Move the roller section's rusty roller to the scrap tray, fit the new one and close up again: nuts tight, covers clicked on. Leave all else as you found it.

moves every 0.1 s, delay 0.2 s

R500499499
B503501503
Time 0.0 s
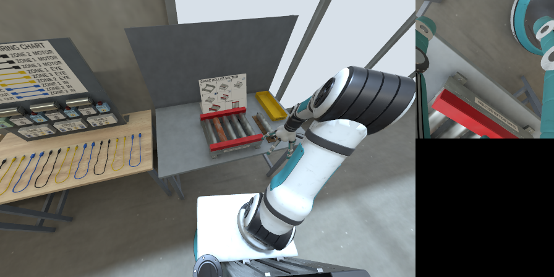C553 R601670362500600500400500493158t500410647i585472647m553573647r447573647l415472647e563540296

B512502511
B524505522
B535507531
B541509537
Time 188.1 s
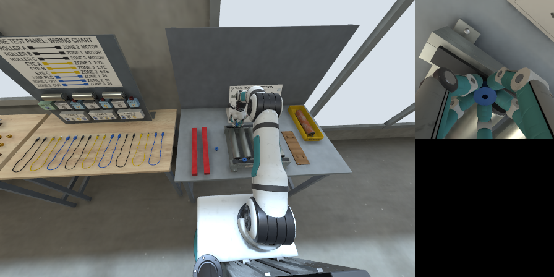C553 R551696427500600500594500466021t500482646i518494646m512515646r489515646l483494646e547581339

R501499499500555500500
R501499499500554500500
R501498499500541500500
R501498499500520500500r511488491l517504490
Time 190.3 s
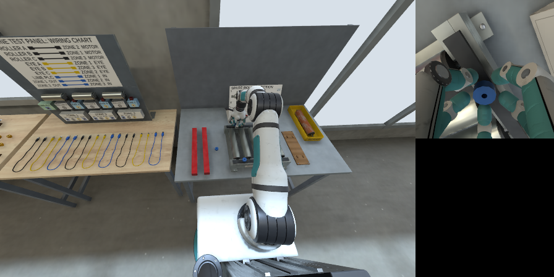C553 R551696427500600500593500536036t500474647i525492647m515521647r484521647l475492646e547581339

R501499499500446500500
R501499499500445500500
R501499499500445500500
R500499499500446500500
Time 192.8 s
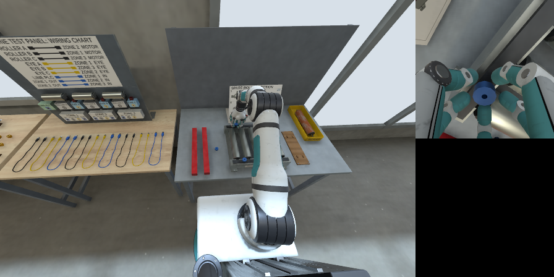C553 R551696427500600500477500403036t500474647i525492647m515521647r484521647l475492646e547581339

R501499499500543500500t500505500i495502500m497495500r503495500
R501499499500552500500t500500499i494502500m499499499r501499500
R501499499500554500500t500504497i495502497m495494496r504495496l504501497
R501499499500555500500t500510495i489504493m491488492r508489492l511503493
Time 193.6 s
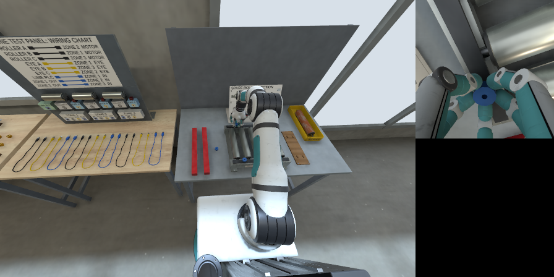C553 R551696427500600500401500489021t500481646i517494646m512514647r489515647l482495646e547581339

R501498499500555500500m486484488
R501498499500555500500
R501498499500554500500
R501498499500554501500
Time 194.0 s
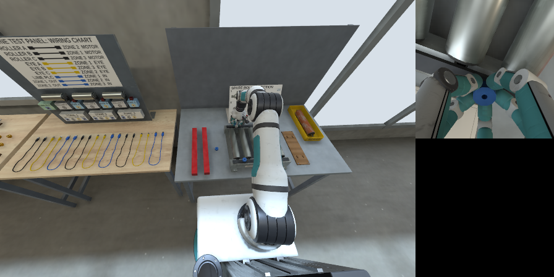C553 R551696427500600500423500564021t500482646i517494646m512514647r489515647l482495646e547581339

R501498499500555501500
R501498499500555500500m486485488l519503489
R501498499500555500500
R501498499500555500500
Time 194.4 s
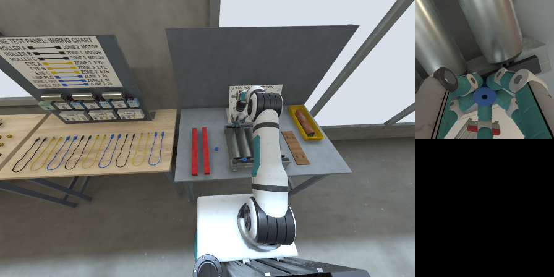C553 R551696427500600500482500598021t500482646i517494646m511514647r489515647l482495646e547581339

R501498499500555500500
R501498499500555500500
R501498499500555500500
R501498499500555500500
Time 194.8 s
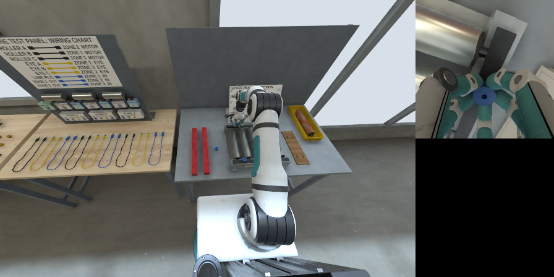C553 R551696427500600500567500574021t500482646i517494646m511515647r489515647l482495646e547581339

R501498498500555500500
R501498498501554500500
R501498498501554500500
R500498498500555500500
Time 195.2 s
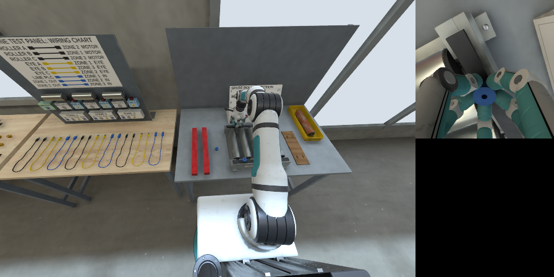C553 R551696427500600500599500513021t500482646i517494646m511515647r489515647l482494646e547581339

R500498499500555500500
R500498499500555500500
R500498499500555500500
R500498499500555500500
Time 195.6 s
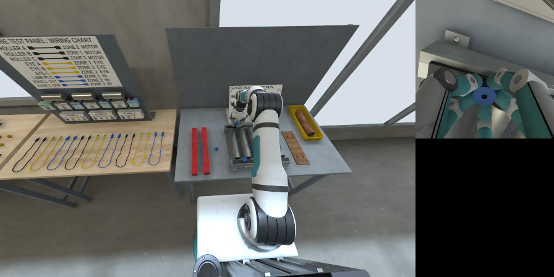C553 R551696427500600500579500438021t500482646i517494646m511515647r489515647l482494646e547581339

R500498499500541500500
R500498499500519500500i484508490m486485489
hold
hold
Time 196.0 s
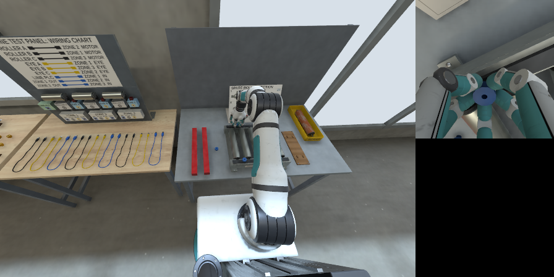C553 R551696427500600500514500401021t500482646i517494646m511515647r489515647l482494646e547581339

hold
Ri484507490m486486489r511484489
Rt500506497i492503496m493493496r506492496l509502496
Rt500499500i500500501m500499500r501500500l500500501
Ri501500500m501500500r500501500l499500500
R500499499500497500500m500500499r500500499
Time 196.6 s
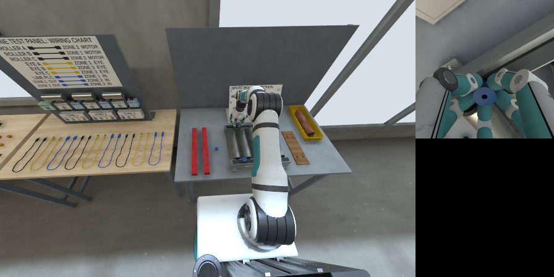C553 R551696427500600500513500401021t500482647i517495646m511515647r489515647l482494646e547581339

R501499499500479500500t500500499i500500499m500501499r499500499l500500499
R501499499500459500500t500499499i501500499m500501499r499501499l499499499
R501499498500449500500t500495499i505498499m503504499r497505499l495498499
R500499498500447500500t500494500i506497499m504505499r497506499l493498499
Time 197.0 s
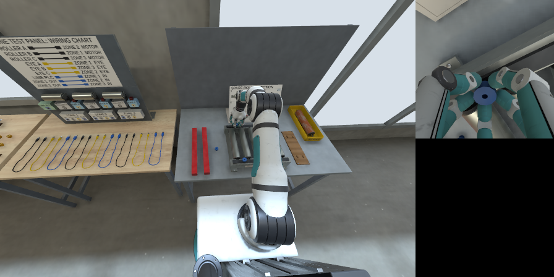C553 R551696427500600500533500406026t500480646i520494647m512517647r487517647l480494647e547581339

R500499499500446501500i505498500m503504500r498504500l495499500
R501499499500445501500i502499501l498500501
R501499499500445500500r500500501l500500501
R501499499501445500500
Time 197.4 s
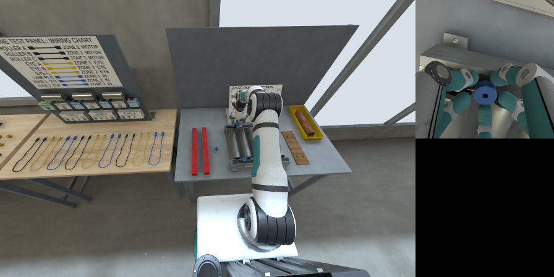C553 R551696427500600500590500457037t500474646i525492646m515521647r485522646l475492646e547581339

R500499499500445500500r500499500
R501499499500446500500
R500499499500446500500
R501499499500445500500
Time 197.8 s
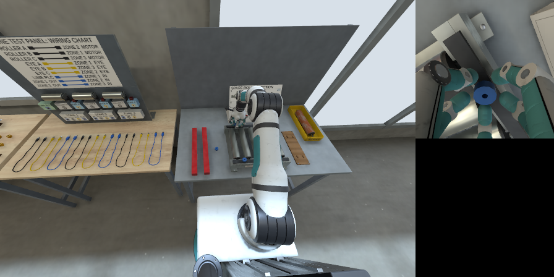C553 R551696427500600500597500526037t500474646i525492647m515522647r485522647l475492647e547581339

R501499499500445500500
R501499499500445500500
R500499499500445500500
R500499499500446500500
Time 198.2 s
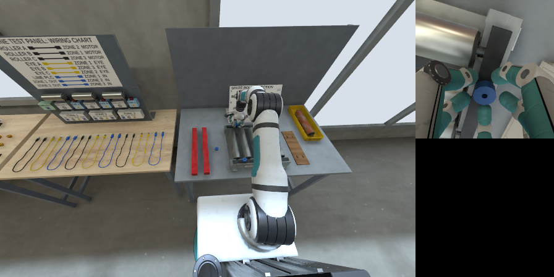C553 R551696427500600500548500587037t500474646i525492647m515522647r484521647l475492647e547581339

R500499499500446500500
R501499499500445500500
R501499499500445500500
R501499499500445500500
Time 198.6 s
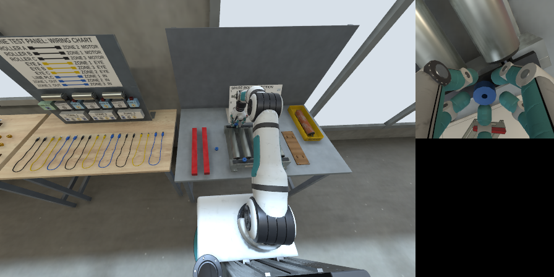C553 R551696427500600500471500596037t500474646i525492647m515522647r484521647l475492647e547581339

R500499499500446500500
R500499499500446500500
R500499499500445500500
R501499499500445500500
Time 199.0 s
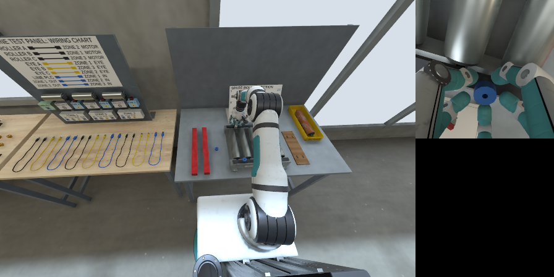C553 R551696427500600500407500536037t500474646i525492647m515522647r484521647l475492647e547581339

R501499499500445500500
R501499499501446500500
R500499499501446500500
R500498498500445500500
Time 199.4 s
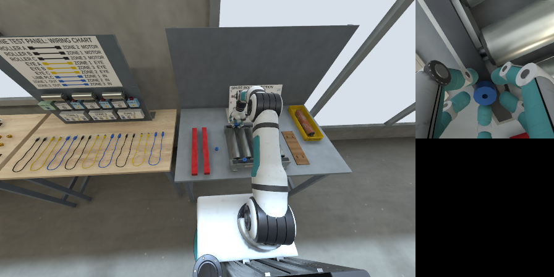C553 R551696427500600500409500458037t500474646i525492647m515522647r484521647l475492647e547581339

R501499499500445500500
R501499499500457500500
R501499499500479500500
hold
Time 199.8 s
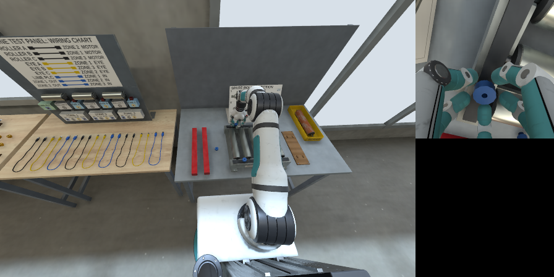C553 R551696427500600500466500406037t500474646i525492647m515522647r484521647l475492647e547581339

hold
hold
Rt500503501i496501500m498497500r502497500l504501500
R500499499500504500500t500506501i493502500m496494500r504494500l507502500
R500499499500522500500t500509500i490503500m494491500r506492500l510503500
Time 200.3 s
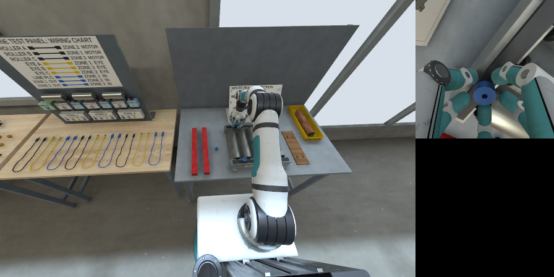C553 R551696427500600500476500403037t500474646i525492647m515522647r484521647l475492647e547581339

R500499499500542500500t500506500i494502500m497495500r504496500l505502500
R501499499500552500500t500504499i498501499m499499499r502498499l506502499
R501500499500554500500t500505497i492503495m494494495r504494496l507502496
R501500498500555500500t500510494i486506491m490488491r508488492l514503492
